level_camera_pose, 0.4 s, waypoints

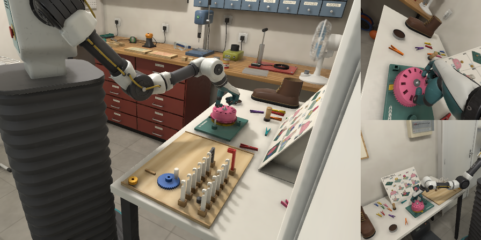R 228 448 1054, 1 100 1, 88 -1 47, 21, tips 17 22 106, 17 71 108, 6 44 74, -10 41 65, -22 40 58. Base. Camera 535, 2 45 90, 100 -5 0
R557612513501600501588499547021t500500500i500500500m500500500r500500500l500500500 B500500500

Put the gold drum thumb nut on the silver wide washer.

R557605513501600501588499547020r500500501l500499502
